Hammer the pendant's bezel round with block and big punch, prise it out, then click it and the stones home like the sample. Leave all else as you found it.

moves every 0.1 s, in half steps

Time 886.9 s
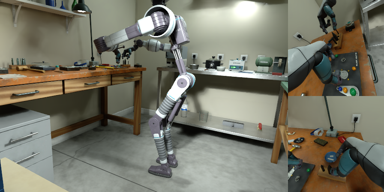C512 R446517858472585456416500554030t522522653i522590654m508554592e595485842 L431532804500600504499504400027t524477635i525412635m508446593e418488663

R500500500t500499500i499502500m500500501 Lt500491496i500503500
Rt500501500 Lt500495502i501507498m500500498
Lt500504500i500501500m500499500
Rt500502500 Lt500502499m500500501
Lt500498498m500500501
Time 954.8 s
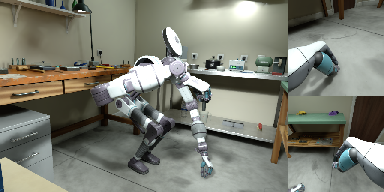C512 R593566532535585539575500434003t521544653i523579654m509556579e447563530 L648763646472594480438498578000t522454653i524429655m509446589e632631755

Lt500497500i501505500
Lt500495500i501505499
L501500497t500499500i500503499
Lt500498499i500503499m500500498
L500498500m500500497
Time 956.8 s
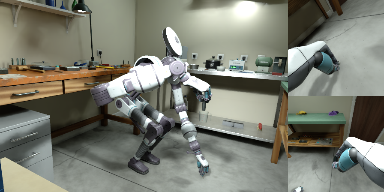C512 R593565532535585539575500434003t521544653i523579654m509556579e447563530 L645763651503600497439504579000t521452653i525434655m509445588e605641762

Lt499529504i497473504m500500502
Rt505526490i504475491 Lt500540503i496447500m500500503
Lt501543499i498447496m500500504
Lt501533495
Lt500522495i500486496
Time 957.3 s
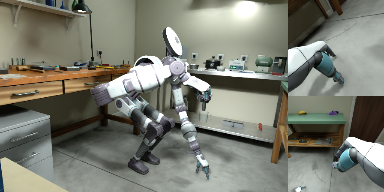C512 R593566532535585539575500434003t522544653i523579654m509556579e447563530 L645763651503600497439504579071t522502655i522375654m509446592e605641762

hold
hold
Li500499500
hold
Lt500495501i500508502
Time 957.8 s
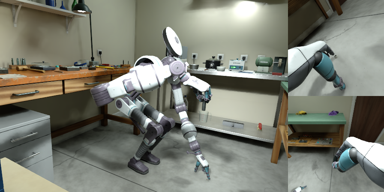C512 R593565532535585539575500434003t522544653i523579654m509556579e447563530 L645763651503600497439504579084t521513652i521371653m509446592e605641762

Lt500491501i500511502
Lt500489501i500510501
Lt500490500i500508500
Lt500490500i500509500
Lt500490500i500510500
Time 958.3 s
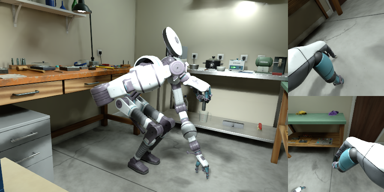C512 R593566532535585539575500434003t522544653i523579654m509556579e447563530 L645763651503600497439504579059t522496653i521389655m509446592e605641762

Lt500490500i500510498
Lt500490495i500510492
Lt501489487i502510487
Lt502490485i503509484
Lt502494488i503509489
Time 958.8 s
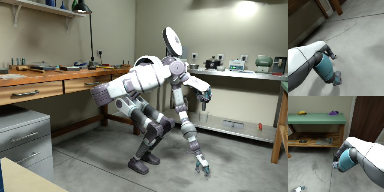C512 R593566532535585539575500434003t522544653i523579654m509556579e447563530 L645763651503600497439504579032t523479639i524407638m509446592e605641762

Lt501494492i502509495
Lt500494495i500503498
Lt500494497i500503499
Lt500497501i500501500
Lt500503503i500503500m500500499
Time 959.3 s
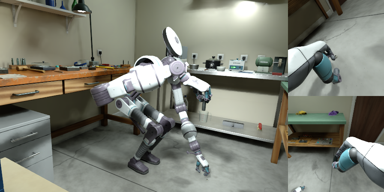C512 R593566532535585539575500434003t522544653i523579654m509556579e447563530 L645763651503600497439504579022t524472635i525414635m509446592e605641762

Lt500499499m500500501
Lt500497498i500500501
Li500502500m500500499
Lt500499500i500501500m499500500
Lt500499500
Lt500498499i500502499m500500499
Lt500498500i500499500m501500500
Li500499500m500500501
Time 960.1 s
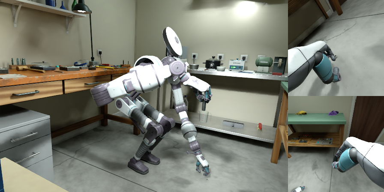C512 R593566532535585539575500434003t522544653i523579654m509556579e447563530 L645763651503600497439504579017t524468633i525416635m509446593e605641762

Lm500500501
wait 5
L504502495
L507502489
L514504480
L520504475
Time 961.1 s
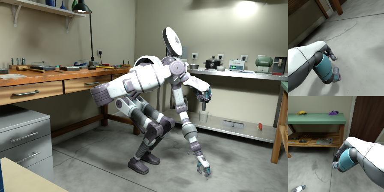C512 R593565532535585539575500434003t522544653i523579654m509556579e447563530 L648764648503600497438504579017t524468633i525416635m509446593e606641759

L521504472498500501500
L521504472e521504472
L520506475e518504471
L519508477e512504472
L514510480e509506476
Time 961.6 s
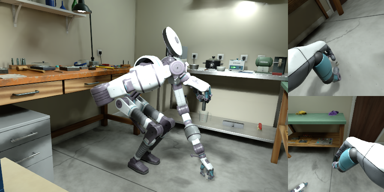C512 R593565532535585539575500434003t522544653i523579654m509556579e447562530 L653766641502600496438504579017t524468633i525415635m509446593e611643751

L513510486e507506480
L507506489e503504485
L505504493e501502490
Le501500495
L502500499
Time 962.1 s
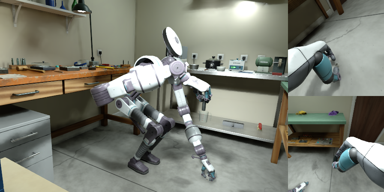C512 R593565532535585539575500434003t522544653i523579654m509556579e447563530 L655767639502600496438504579017t524468633i525415635m509446593e612644748

hold
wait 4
L500502500
hold
L500506500
L500508500
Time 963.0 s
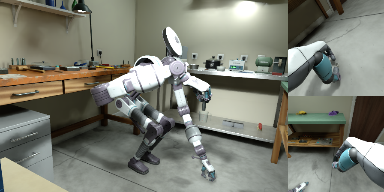C512 R593566532535585539575500434003t522544653i523579654m509556579e447563530 L655768639502600496438504579017t524468633i525415635m509446593e612644747

L500510500
L501510502501500497500
L500508500
L499508498
L500506500
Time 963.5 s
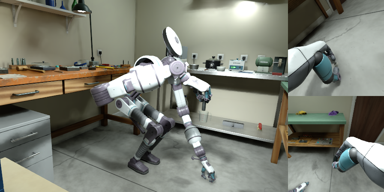C512 R593565532535585539575500434003t522544653i523579654m509556579e447563530 L655770639503600496438505579017t524468633i525415635m509446593e610645745

L500506500
L500500500
hold
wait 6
L501502502
hold
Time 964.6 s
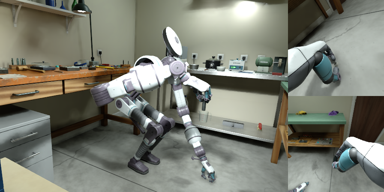C512 R593565532535585539575500434003t522544653i523579654m509556579e447563530 L655770639503600496438505579016t524467633i525415635m509446593e610645745

L500502500t500497500i500503500
Lt500495500i500505500
hold
Li500505500
Li500505500
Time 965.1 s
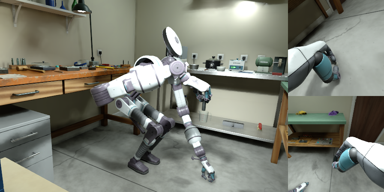C512 R593565532535585539575500434003t522544653i523579654m509556579e447563530 L655770639503600497438505579009t524463633i526422635m509446593e610645745

L500500500i501505500
Lt500498500i501505500
Lt500497500i501505500
Lt500496500i500505500
Lt500501500i499500500
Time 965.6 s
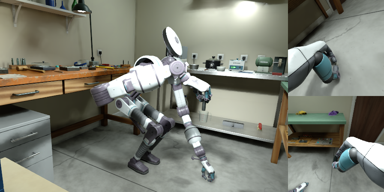C512 R593565532535585539575500434003t522544653i523579654m509556579e447563530 L655770639503600496438505579004t524462634i527428636m509446593e610645745

Lt500498499i500502499m500500499
Lt501497498i501503498m500501496
L500502500
Lt501496499i501504498m500500496
Lm500500496
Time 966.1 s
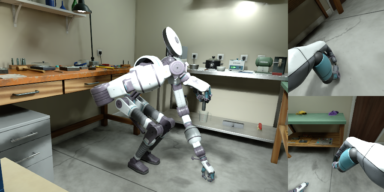C512 R593565532535585539575500434003t522544653i523579654m509556579e447563530 L655770639503600496438505579004t524462633i527428635m509446588e610645745

L500502500m500500496
Lm500500496
hold
Lm500499497
hold
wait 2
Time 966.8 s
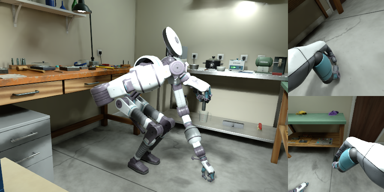C512 R593565532535585539575500434003t522544653i523579654m509556579e447563530 L655770639503600496438505579005t524462633i527428635m509445582e610645745

hold
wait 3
L500498500
L500494500
L500490500
L500484500
